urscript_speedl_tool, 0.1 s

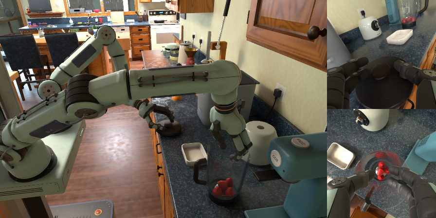R 211 464 581, 22 96 16, 59 0 -81, 31, tips 0 -27 176, 15 26 178, -15 25 178. L 5 625 1016, 79 31 -53, -60 23 -76, 58, tips 0 41 177, 15 -40 178, -15 -40 178. Camera 1589, -1 47 88, 100 2 0

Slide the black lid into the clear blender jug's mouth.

speedl(in_tool([-0.032, -0.006, -0.073, 0.01, 0.09, 0.00]), a=5) # right
rq_move(188) # right
set_thumb([0.000, -0.040, 0.000]) # right
set_index([0.000, 0.040, 0.000]) # right
set_middle([0.000, 0.030, 0.000]) # right
speedl(in_tool([0.000, 0.000, 0.000, 0.00, 0.00, 0.00]), a=5) # left
rq_move(172) # left
set_thumb([0.000, -0.027, 0.001]) # left
set_index([0.000, 0.018, 0.000]) # left
set_middle([0.000, 0.019, 0.000]) # left
